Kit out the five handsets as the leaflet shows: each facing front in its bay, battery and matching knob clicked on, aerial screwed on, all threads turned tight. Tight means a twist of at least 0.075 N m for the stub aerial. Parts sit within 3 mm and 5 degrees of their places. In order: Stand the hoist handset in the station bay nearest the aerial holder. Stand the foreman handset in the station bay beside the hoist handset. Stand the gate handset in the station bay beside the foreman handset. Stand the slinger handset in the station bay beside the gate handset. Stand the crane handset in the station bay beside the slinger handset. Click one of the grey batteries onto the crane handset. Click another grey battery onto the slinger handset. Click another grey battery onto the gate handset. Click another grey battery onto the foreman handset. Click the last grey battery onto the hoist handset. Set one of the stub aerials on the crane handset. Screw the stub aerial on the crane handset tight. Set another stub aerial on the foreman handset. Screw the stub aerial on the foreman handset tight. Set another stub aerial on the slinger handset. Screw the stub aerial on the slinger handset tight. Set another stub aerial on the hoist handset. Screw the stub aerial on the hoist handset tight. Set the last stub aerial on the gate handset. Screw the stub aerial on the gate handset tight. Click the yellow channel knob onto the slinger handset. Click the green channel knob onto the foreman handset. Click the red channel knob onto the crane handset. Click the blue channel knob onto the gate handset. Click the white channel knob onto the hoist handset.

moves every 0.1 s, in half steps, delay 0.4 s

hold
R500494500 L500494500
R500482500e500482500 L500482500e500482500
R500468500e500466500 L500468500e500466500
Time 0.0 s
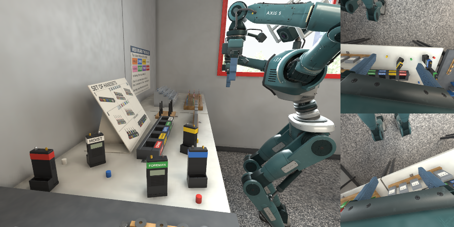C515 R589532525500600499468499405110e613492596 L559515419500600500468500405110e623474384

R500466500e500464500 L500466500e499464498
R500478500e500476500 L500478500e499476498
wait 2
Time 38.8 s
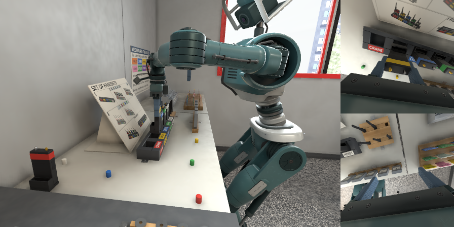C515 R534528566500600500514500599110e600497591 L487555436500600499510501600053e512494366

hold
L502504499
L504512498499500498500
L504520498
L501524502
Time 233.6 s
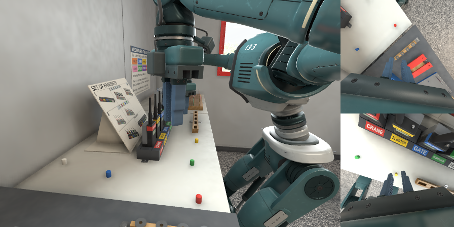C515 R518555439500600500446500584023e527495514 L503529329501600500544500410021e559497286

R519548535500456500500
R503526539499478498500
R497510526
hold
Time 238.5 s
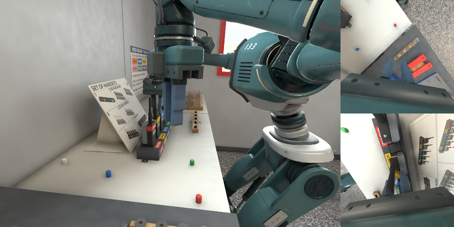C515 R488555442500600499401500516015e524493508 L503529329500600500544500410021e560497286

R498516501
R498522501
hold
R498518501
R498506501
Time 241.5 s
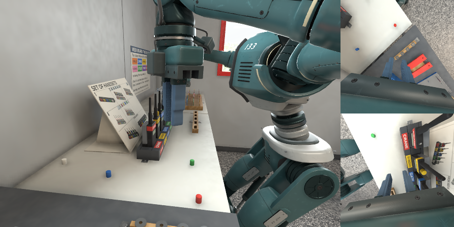C515 R509546428500600500401500515030e524485505 L503529329501600500544500410021e560497286

R527582426498498501500
R523578432
R518564448
R513546465
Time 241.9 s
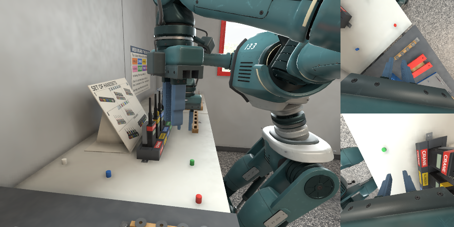C515 R518564410500600500401500515030e518494487 L503529330501600500544500410021e560497286

R506524484
R500506496
hold
hold
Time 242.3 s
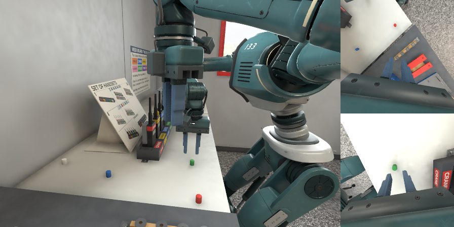C515 R522579396500600499401500514030e517504471 L503529329501600500544500410021e560497286

R500522500
R503542501501498502470
R503532501
R500510500500500500500
hold
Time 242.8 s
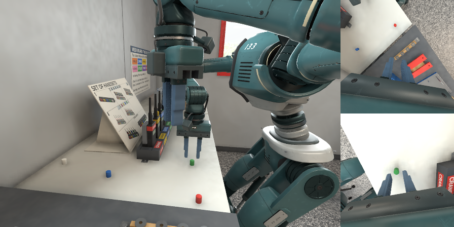C515 R523581395500600499401500514030e517506468 L503529329500600500544500410021e560497286

hold
hold
R499472507
R497446521
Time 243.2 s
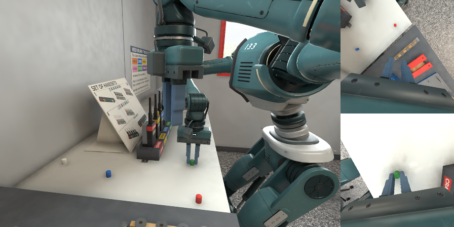C515 R523587395499600499401500513015e518509467 L503529329500600500544500410021e560497286

R492432550
R489428576
R486432597501502497500e507446600
R484440607
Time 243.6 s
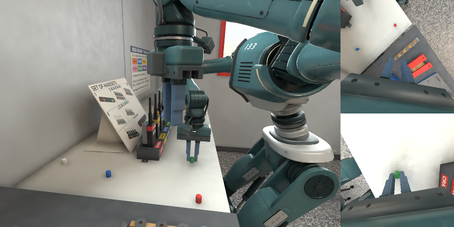C515 R523583396499600499401499513015e517508468 L503529329501600500544500410021e560497286

R481448610
R481454615
R480458618
R477460617
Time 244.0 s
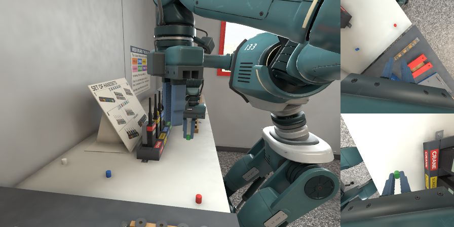C515 R520568414499600499401500514015e517497485 L503529330501600500544500410021e560497286

R475464617502502499500
R475466617
R471468617e576486582
R468472616
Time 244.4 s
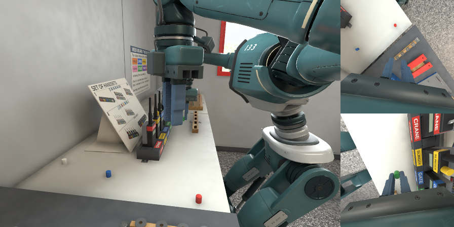C515 R515558439499600499401499514015e526491510 L503529330500600500544500410021e559497286

R464476616
R459482610500502500500
R455490587
R455502559
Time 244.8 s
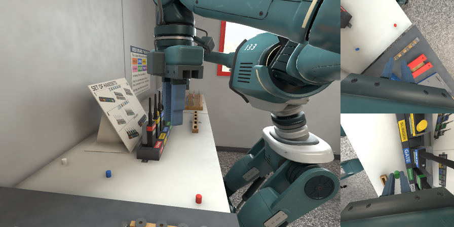C515 R509550465499600499401499515015e542488531 L503529330500600500544500410021e559497286

R458512519
R467516491502500499500
R481512487
R493504494
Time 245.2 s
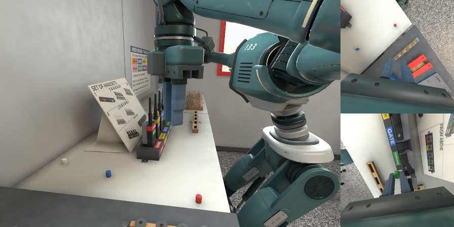C515 R500547487499600499401500516015e554489540 L503529330500600500544500410021e560497286

hold
hold
R502506499
R502512499
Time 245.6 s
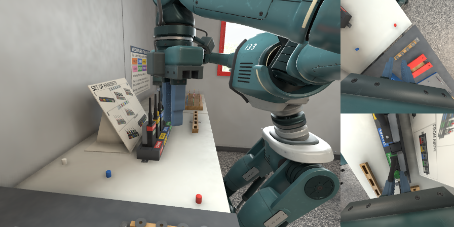C515 R494550486500600500401500516015e550490538 L503529329501600500544500410021e560497286

R500516500
R500516500
R500514500
R500512500
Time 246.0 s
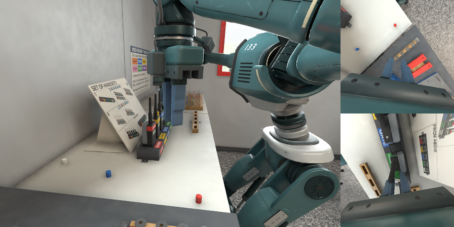C515 R494550486500600500401500516015e550491538 L503529329500600500544500410021e560497286

R500508500
hold
hold
R500506500
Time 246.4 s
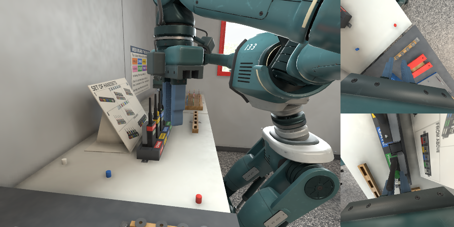C515 R494554486500600500401500516015e549492538 L503529329500600500544500410021e559497286

R500514500
R500516500e500496500
R500520500
R500520500500500500500
hold
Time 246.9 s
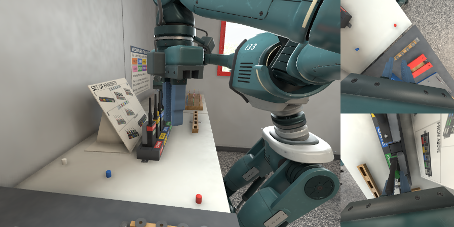C515 R494555486500600499401500516015e549493538 L503529329500600500544500410021e559497286

R500504500
R500492500
R499488498
R501490497
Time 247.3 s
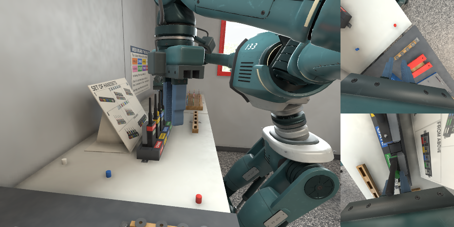C515 R494555486499600500401499516015e549492538 L503529329500600500544500410021e560497286

hold
hold
R500502500 L509520509500516500508
R500506500499500498511 L517542518500532500500
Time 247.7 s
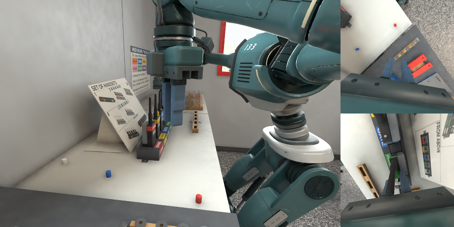C515 R494554486499600500401499516015e549491538 L503529330501600500544500410021e560497286

R500506500 L523566527500544500500
R502498499500500500500 L529584533500554500500
R505470502 L533596538500560500500
R511440506 L536600539500562500500
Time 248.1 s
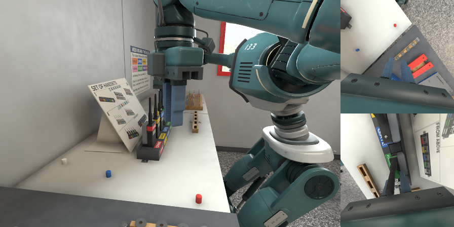C515 R494554486499600500401499516015e549491538 L504531330501600500540500408022e560497286

R537420518 L536600539500562500500
R565412531 L533598538502560499500
R587424550 L530594537502556499500
R599444562 L529588533503550501500e468504506
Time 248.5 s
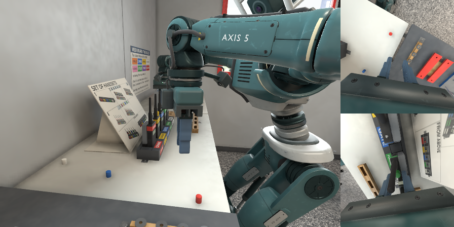C515 R495552486499600500401500516026e550491538 L510548337501600500502500400029e563500285

R602460576499500498500 L523568527503538501500e468500508
R596472588 L515546517501526502500
R578486601 L506524508500512500500
R556496606
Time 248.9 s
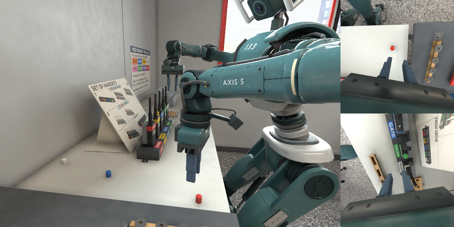C515 R507535493499600500401499516026e563486545 L517571345501600499457500410029e559501286

R528502593 L499500498500500500500
R506504570
R498504538
hold
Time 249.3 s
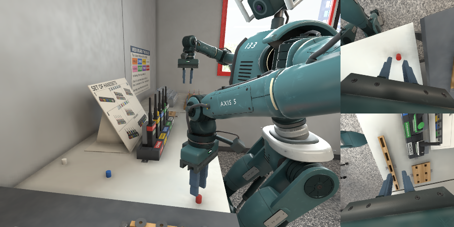C515 R527528512499600499401499516026e589493552 L520582349501600499439500421029e554501288

hold
hold
hold
hold
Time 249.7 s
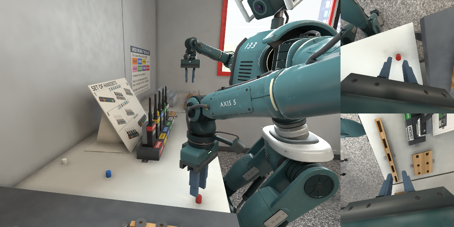C515 R531528527499600499401499516026e598497552 L520582349501600499439500421029e554501288

L498502501
hold
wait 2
L501522497
L502542495500500500470
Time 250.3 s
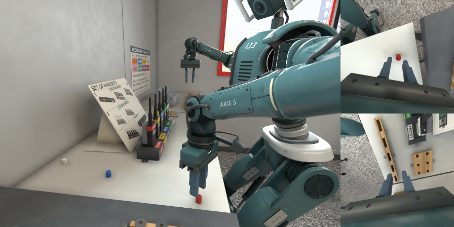C515 R531528528499600500401499516026e598497552 L520582349501600499439500421029e554501288

L500532496
hold
hold
hold
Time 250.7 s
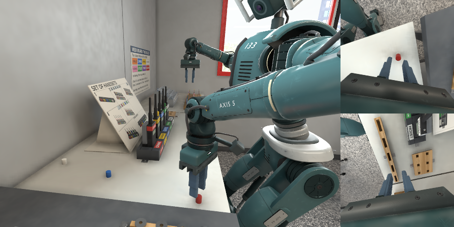C515 R531528528499600500401499516026e598497552 L520584349501600499439500421029e553502288

L500500500
hold
hold
L499474507500502500500
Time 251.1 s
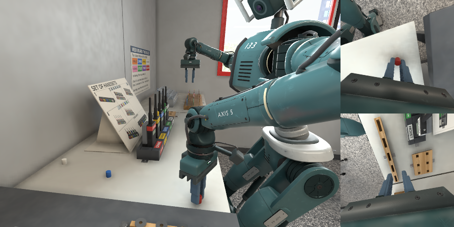C515 R531528528499600500401499516026e598497552 L520588348500600499439500421014e552503288

L495446518500506500500
L489428543500516500500
Re500502500 L482424570500524500500e428476529
L475428589500532500500e400464551
L471436599500536500500
L469444605499538498500
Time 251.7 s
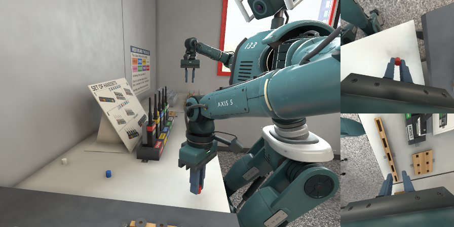C515 R531528528499600500401499516026e598497552 L519580351500600500436500423014e553502288

L466448606500538500500
L464452607502540499500
L463456610502542499500e428466602
L459460610501542502500
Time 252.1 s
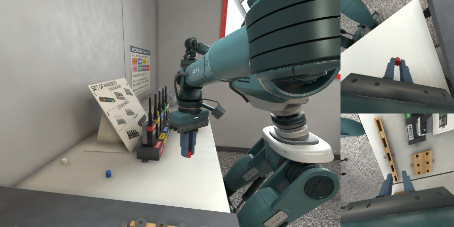C515 R531528528499600500401499516026e598497552 L513565371500600499419499441014e533495298

L454464610501542502500
L448470606502544499500
L443476600503546501500
L441488576501542502500
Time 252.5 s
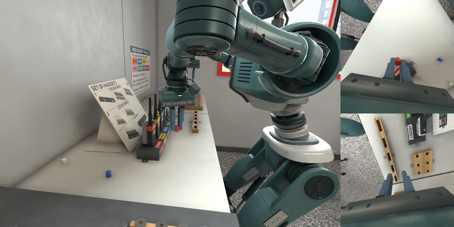C515 R531528528499600500401499516026e598497552 L505554396500600498405500469014e514487320

L442500547501532502500e488504554
L449510508501520502500
L461516483501510502500
L478514482501504502500
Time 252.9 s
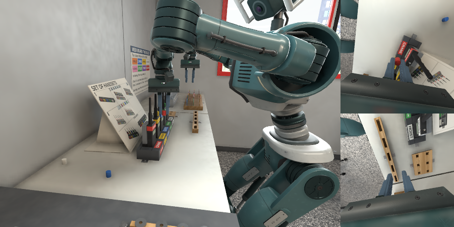C515 R531528528499600500401499516026e598497552 L493547418500600499400500503014e504485343

hold
hold
hold
L502506499
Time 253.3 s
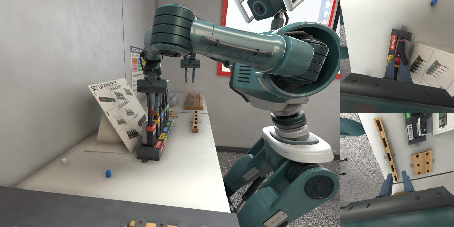C515 R531528528499600500401499516026e598497552 L484550420500600499401500517014e503487349

L502512499499500498500
L502516499
L502516499
L500514500
L499512498
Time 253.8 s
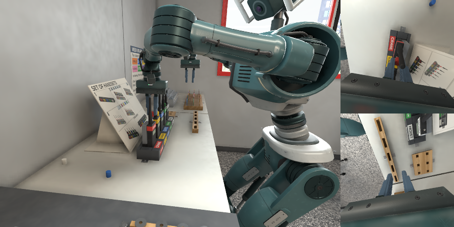C515 R531528528499600500401499516026e598497552 L483550419499600499401499517014e503487348

L500508500
L500504500
hold
hold
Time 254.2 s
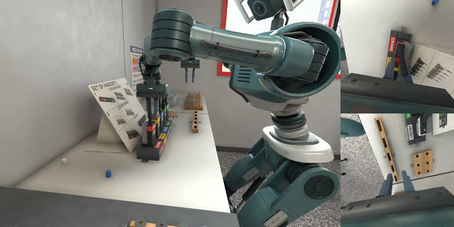C515 R531528528499600500401499516026e598497552 L484554419500600499401500517014e502489348

L500506500
L500512500
L500514500
L500520500
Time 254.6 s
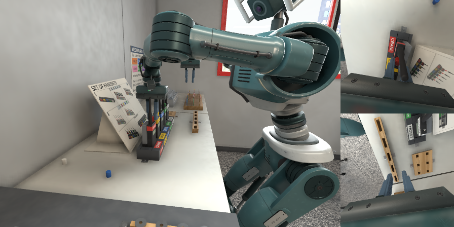C515 R531528528499600500401499516026e598497552 L484555419500600498401500517014e502490348

hold
hold
L500504500
L499492498
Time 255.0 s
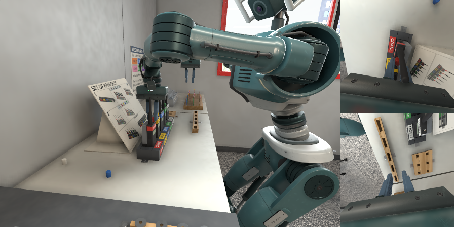C515 R531528528499600500401499516026e598497552 L484555419499600499401500517014e502490348

L500488500
R500498500
hold
L500498500
hold
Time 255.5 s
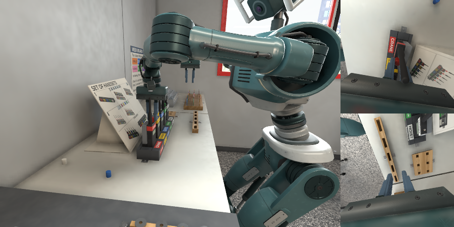C515 R531529528500600500401500516026e598497552 L483555419500600498401500517014e502490348

L500502500
L500508500500500500512
hold
hold
hold
